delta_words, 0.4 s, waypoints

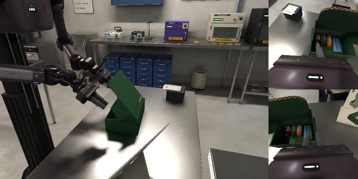R -146 396 684, 78 60 -16, -21 2 -98, 20. L -104 396 899, 79 60 -14, -16 -2 -99, 20. Base. Camera 544, -1 42 91, 100 1 0

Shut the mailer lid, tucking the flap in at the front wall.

R left 3 up 1 away 1 L left 4 up 1 B500500500
